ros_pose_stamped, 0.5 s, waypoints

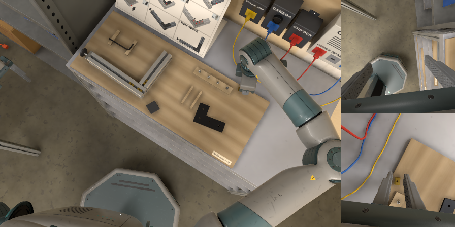R 617 -416 894, -2 -18 -98, -100 9 0, 27. L 422 331 1040, 0 0 -100, 91 -42 0, 128. Base. Camera 240 -182 1867, 24 2 -97, 15 -99 1
right_pose: {position: {x: 0.6168, y: -0.4157, z: 0.8944}, orientation: {x: 0.672, y: -0.735, z: 0.058, w: 0.066}}
right_gripper: {position: 0.0266}
left_pose: {position: {x: 0.4218, y: 0.3306, z: 1.0401}, orientation: {x: -0.844, y: -0.536, z: 0.001, w: 0.001}}
left_gripper: {position: 0.1280}
base: {forward: 0.0000, left: 0.0000, turn_left: 0.000}

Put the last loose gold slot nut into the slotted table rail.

right_pose: {position: {x: 0.6161, y: -0.4160, z: 0.8735}, orientation: {x: 0.676, y: -0.732, z: 0.062, w: 0.063}}
left_pose: {position: {x: 0.4217, y: 0.3306, z: 1.0402}, orientation: {x: -0.844, y: -0.536, z: 0.001, w: 0.001}}
base: {forward: -0.0002, left: 0.0002, turn_left: 0.000}
